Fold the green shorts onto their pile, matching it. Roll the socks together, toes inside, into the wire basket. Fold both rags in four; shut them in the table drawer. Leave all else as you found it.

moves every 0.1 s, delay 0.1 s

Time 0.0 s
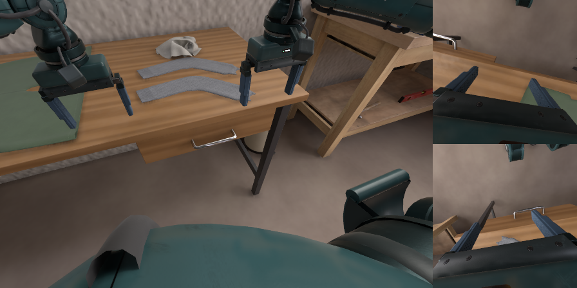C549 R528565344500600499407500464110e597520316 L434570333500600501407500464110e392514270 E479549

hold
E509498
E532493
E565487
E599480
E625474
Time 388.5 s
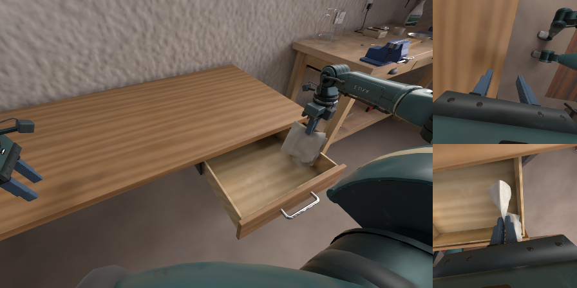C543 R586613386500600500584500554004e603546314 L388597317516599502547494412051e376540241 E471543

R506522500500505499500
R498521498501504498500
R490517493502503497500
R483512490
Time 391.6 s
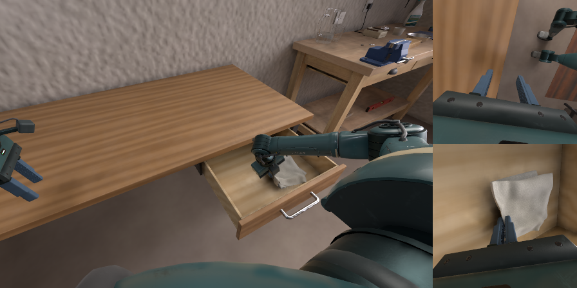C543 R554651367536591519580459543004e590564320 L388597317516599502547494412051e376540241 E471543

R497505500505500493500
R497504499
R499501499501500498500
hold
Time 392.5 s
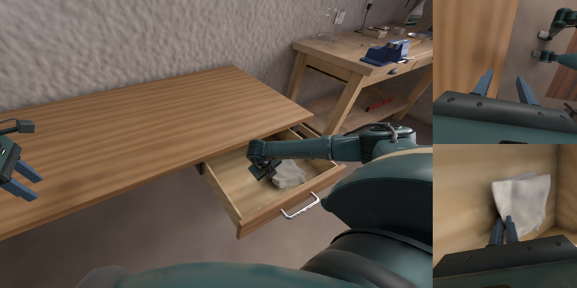C543 R553652367542588523577452541012e587566321 L388597317516599502547494412051e376540241 E471543

hold
hold
hold
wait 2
R494496496
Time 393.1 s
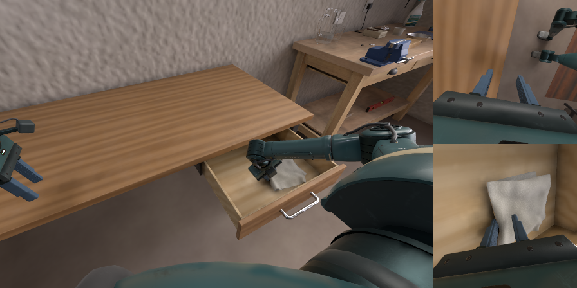C543 R553652367542588524577452541030e587566321 L388597317516599502547494412051e376540241 E471543

R488490492
R484480490499500501500
R484473490498499502506
R487466492495497505500
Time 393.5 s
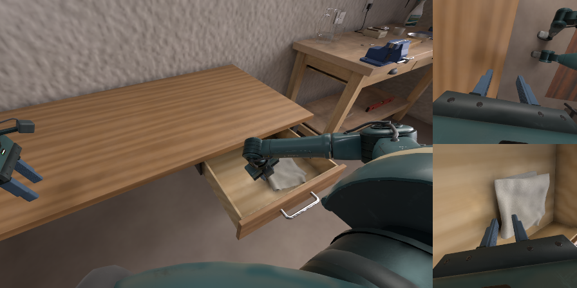C543 R548647364541588523578453542031e587566321 L388597317516599502547494412051e376540241 E471543

R492464495492494509505
R495463497491492510500
R497465498491491510504
R498468499491490509500
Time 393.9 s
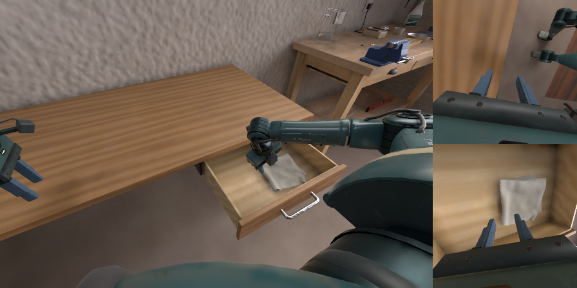C543 R545632362528595516578468553044e593558320 L388597317516599502547494412051e376540241 E471543

R500471500492489508503
R501474500493488507500
R502476501493488507500
R503482501494490506500
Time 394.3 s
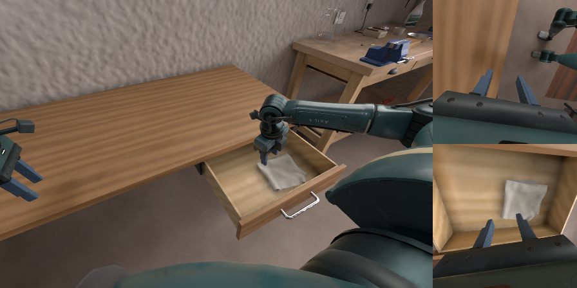C543 R545620362514599509571483568048e599551317 L388597317516599502547494412051e376540241 E471543

R503488502496493504500
R502494501498496502500
R501498500499499501503
R500500500500500500500
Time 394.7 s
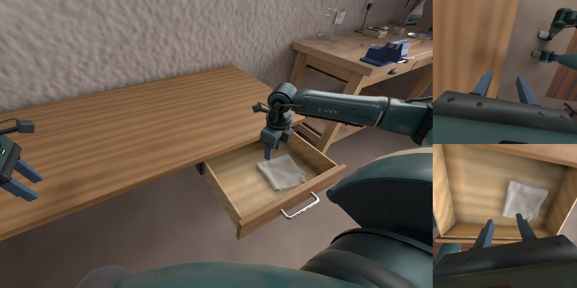C543 R546615362509600505565491575048e601548315 L388597317516599502547494412051e376540241 E471543

hold
hold
hold
R499498498499496500500
R498494496499492500500
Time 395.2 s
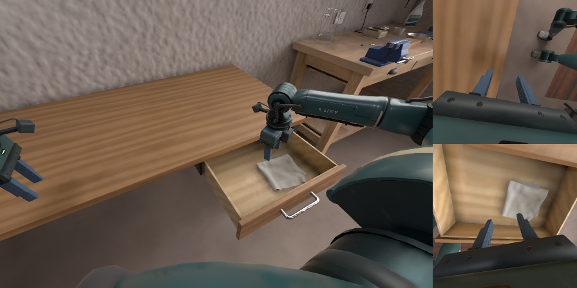C543 R546615362509599505565491575051e601548315 L388597317516599502547494412051e376540241 E471543

R497489494499488501500
R496485493498484501500
R496484492498482501500
R496484492498482501500
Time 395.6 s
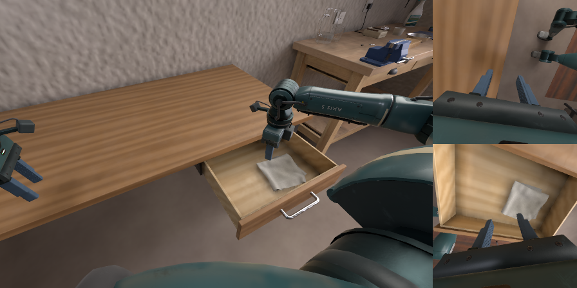C543 R545611360507600504552493585051e602547315 L388597317516599502547494412051e376540241 E471543

R495485491498482502500
R495485492498482501500
R496484492498482501500
R496484492498482501500
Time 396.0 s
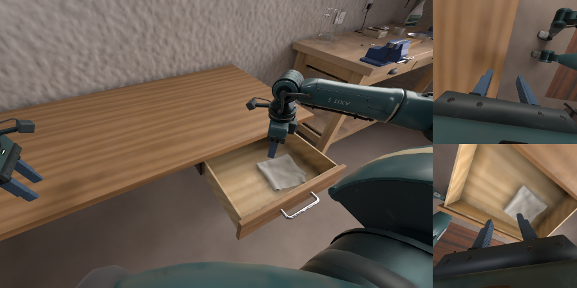C543 R543604357504600503528496596051e604545313 L388597317516599502547494412051e376540241 E471543

R496485491498482501500
R495485492498483501500
R496487493498486501500
R498491495498490501500
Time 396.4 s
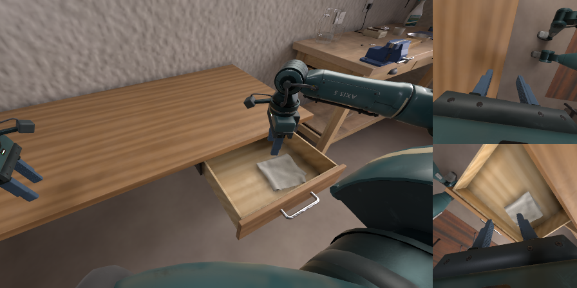C543 R541598353502600501502499600051e604544313 L388597317516599502547494412051e376540241 E471543

R499496497499495501500
hold
R500500500500500500500
hold
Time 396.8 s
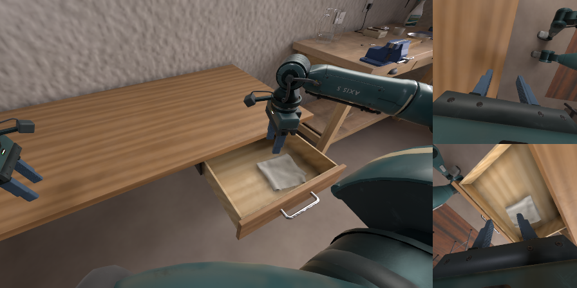C543 R540595352500600500493500600051e604543313 L388597317516599502547494412051e376540241 E471543

hold
B501501503
B501502509
B501504515
B501505522
B501507528
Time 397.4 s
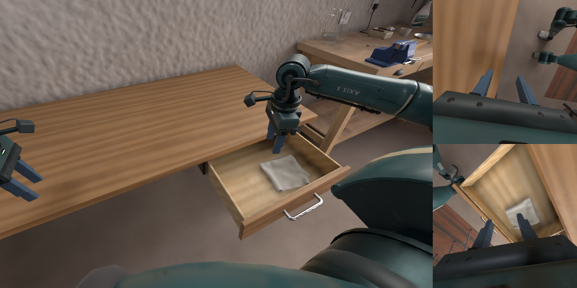C543 R540595352500600500493500600051e604543313 L388597317516599502547494412051e376540241 E471543

B502508534
B502509540
B502510546
B502512551
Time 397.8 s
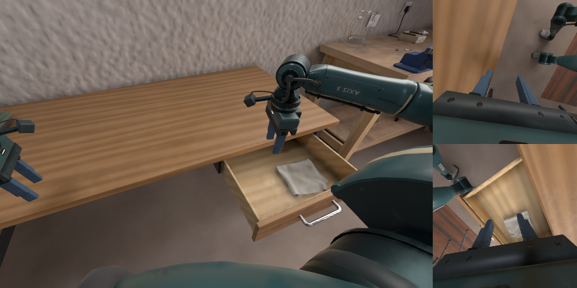C543 R540595352500600500493500600051e604543313 L388597317516599502547494412051e376540241 E471543

B503513556
B503514561
B503515566
B503516570
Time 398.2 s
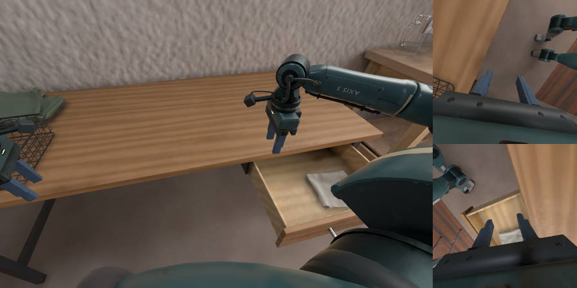C543 R540595352500600500493500600051e604543313 L388597317516599502547494412051e376540241 E471543

B504517574
B504518577
B504519580
B503519582
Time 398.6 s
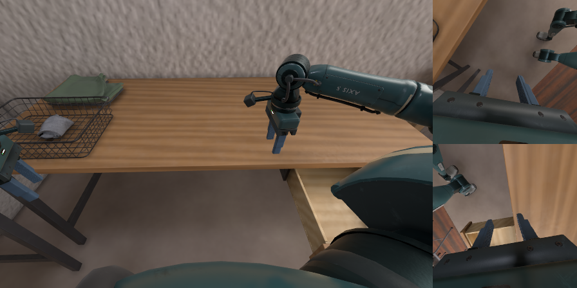C543 R540595352500600500493500600051e604543313 L388597317516599502547494412051e376540241 E471543

B503520584
B503520586
B504520588
B504520589
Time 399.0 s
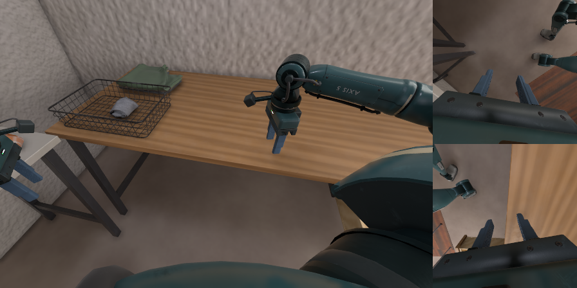C543 R540595352500600500493500600051e604543313 L388597317516599502547494412051e376540241 E471543

B504521588
B503521588
B503520587
B504520586
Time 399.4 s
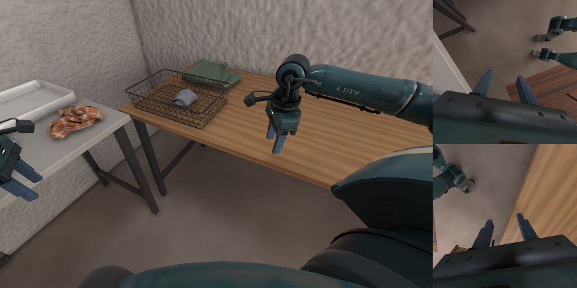C543 R540595352500600500493500600051e604543313 L388598317516599502547494412051e376540241 E471543

B504520584
B504519582
B503518580
B503518578
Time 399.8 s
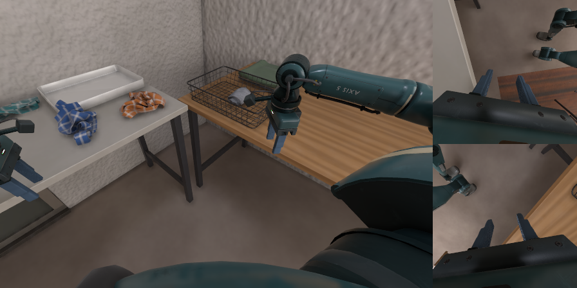C543 R540595352500600500493500600051e605543313 L388598317516599502547494412051e376540241 E471543

B503517573
B503516569
B503515565
B503514560
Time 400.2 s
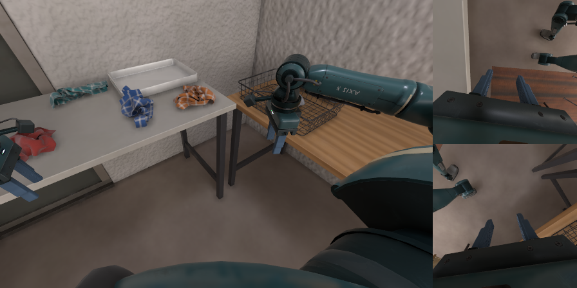C543 R540595352500600500493500600051e605543313 L388598317516599502547494412051e376540241 E471543

B503513556
B503512551
B502510545
B502509539
